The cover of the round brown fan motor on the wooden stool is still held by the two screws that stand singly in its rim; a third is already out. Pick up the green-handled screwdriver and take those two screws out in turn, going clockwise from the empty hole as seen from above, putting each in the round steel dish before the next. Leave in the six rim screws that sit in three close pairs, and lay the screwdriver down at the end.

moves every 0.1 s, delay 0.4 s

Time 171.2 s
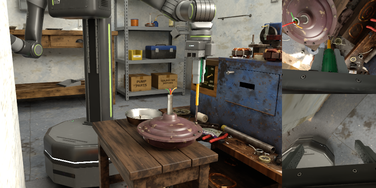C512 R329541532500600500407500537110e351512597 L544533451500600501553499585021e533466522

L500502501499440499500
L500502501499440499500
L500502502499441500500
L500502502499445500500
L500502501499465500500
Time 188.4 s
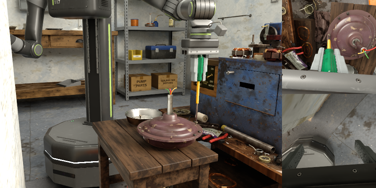C512 R329541532500600500407500537110e351512597 L544531451500600500406500466021e535465523

L499502502
L499505502500496500500
L500503501500476500500
L500501501500453500500
L499501502499443500500
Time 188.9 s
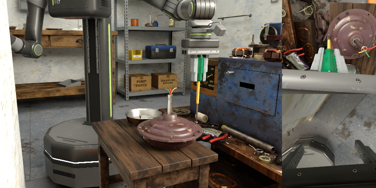C512 R329541532500600500407500537110e351512597 L545531451500600500405500467021e535465523

L499501502499441499500
L500501502500441500500
L500501501500441500500
L499501501500441500500
L500501502499441500500
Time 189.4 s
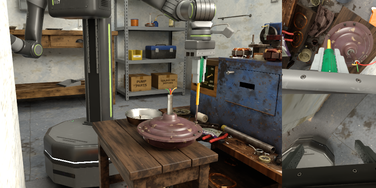C512 R329541532500600500407500537110e351512597 L544532451500600500439500421021e534466523

L500501502499440500500
L500501502499440500500
L499501501500441499500
L499501501500441500500
L500501501499441500500
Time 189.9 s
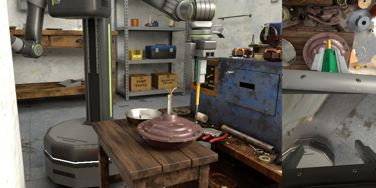C512 R329541532500600500407500537110e351512597 L545532451500600500544500410021e534466523

L500501502499441500500
L500501502499441500500
L500501501499440500500
L500501501500441500500
L499501501500441499500
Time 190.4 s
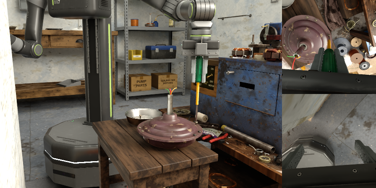C512 R329541532500600500407500537110e351512597 L544532451500600500600500500021e534466523

L499501502499441499500
L500501502499441500500
L500501502499440500500
L500501502499440500500
L500501502499441500500
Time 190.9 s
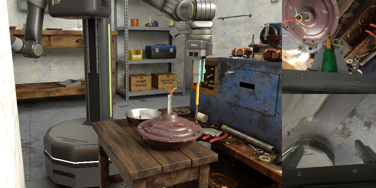C512 R329541532500600500407500537110e351512597 L544532451500600501544499590021e534466522

L500501501500441500500
L499501501500441499500
L499502502500445499500
L500502502499466500500
L500502502499487500500
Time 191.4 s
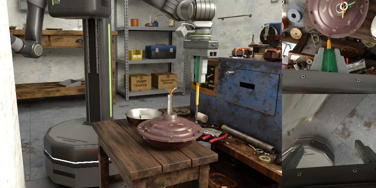C512 R329541532500600500407500537110e351512597 L545532451500600500438500579021e534466523

hold
hold
L500498502
L500495502500504500500
L499495502500525500500
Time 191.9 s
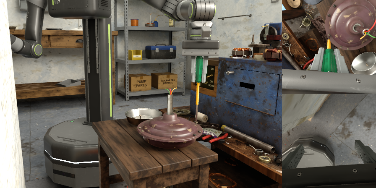C512 R329541532500600500407500537110e351512597 L544532451500600500401500515021e534466523

L499496501500547500500
L500498501500556500500
L499498501500558500500
L499499502500558500500
L500499502500559500500
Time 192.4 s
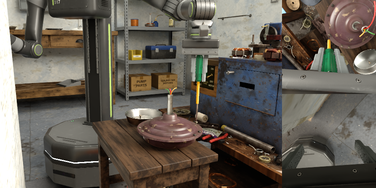C512 R329541532500600500407500537110e351512597 L544531451500600500405500531021e535466523

L500498502500558500500
L499498502500558500500
L499498501500559500500
L500499501500559500500
L500499501500558500500
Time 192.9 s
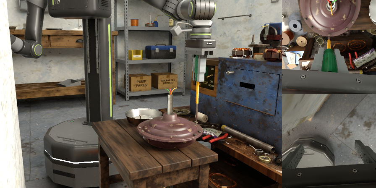C512 R329541532500600500407500537110e351512597 L545531451500600500485500599021e535466523

L499498502500558500500
L499498502500559500500
L500498502500559500500
L500499501500558500500
L499499501500558500500
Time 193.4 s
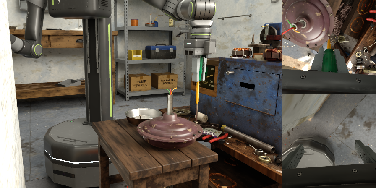C512 R329541532500600500407500537110e351512597 L545531451500600500582500557021e535465523

L499498501499559500500
L500498502499559500500
L500498502500558499500
L499499501500558499500
L499499501500559500500
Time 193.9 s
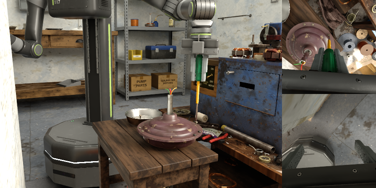C512 R329541532500600500407500537110e351512597 L544531451500600501588500452021e535466523

L500498502500559500500
L500498502500558500500
L499498501500558500500
L499499501500559500500
L499499501500555500500
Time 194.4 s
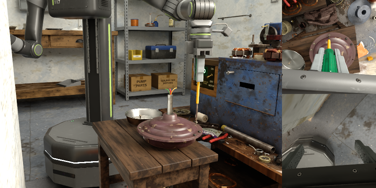C512 R329541532500600500407500537110e351512597 L544531451500600500494500400021e535466523

L500499502499534500500
L500498502
L500498502500501500500
L499498501
L499498501500500500500
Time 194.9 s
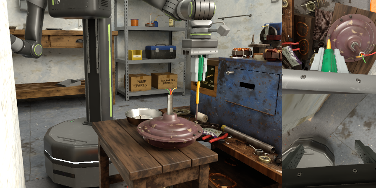C512 R329541532500600500407500537110e351512597 L544531451500600500409501459021e535466523

L499499501
L500502502
L500504502500496500500
L499503502500476500500
L499501502500453500500
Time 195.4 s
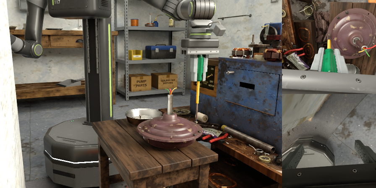C512 R329541532500600500407500537110e351512597 L544531451500600500405500469021e535465524

L499501502500443500500
L500501501500441500500
L499501501500441500500
L499501502500441500500
L499501502499441500500
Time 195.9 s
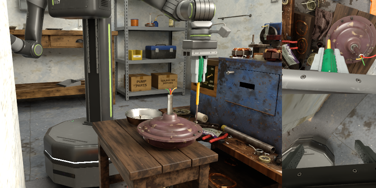C512 R329541532500600500407500537110e351512597 L544532451500600500422500437021e534466523

L500501502499441500500
L500501501500440500500
L499501501500440500500
L499501502499441499500
L500501502499441500500
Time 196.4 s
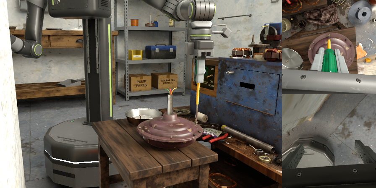C512 R329541532500600500407500537110e351512597 L544532451500600500522500402021e534466523

L500501501499440500500
L500501501500441500500
L500501502499441500500
L500501502499441499500
L499501501500441499500
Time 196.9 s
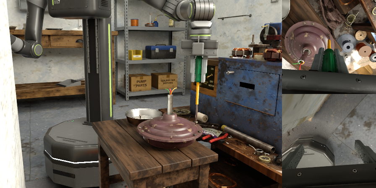C512 R329541532500600500407500537110e351512597 L544532451500600500597500477021e534466523

L500502501500440500500
L500502502499440500500
L500502502499441500500
L500502502499441500500
L499502502500441499500
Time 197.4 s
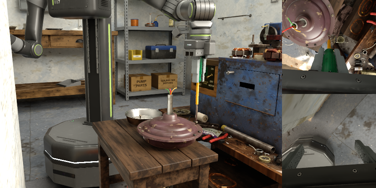C512 R329541532500600500407500537110e351512597 L544532451500600500563499577021e534466523

L499502502500441499500
L500502502499440500500
L500502502499440500500
L500502502500445500500
L499502502500466500500
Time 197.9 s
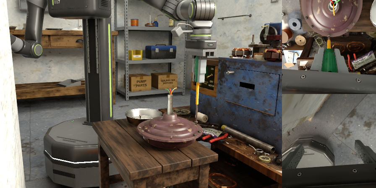C512 R329541532500600500407500537110e351512597 L544532451500600500458500591021e534466523

L499502502
hold
L500502502500499500500
hold
L499501502
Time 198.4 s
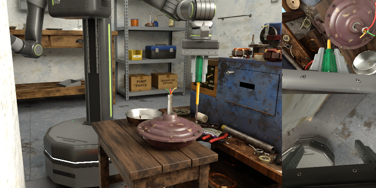C512 R329541532500600500407500537110e351512597 L545532451500600500402500518021e534466523

L499498502
L499495502500504500500
L500494502500525500500
L500496502500547500500
L499498501500556500500
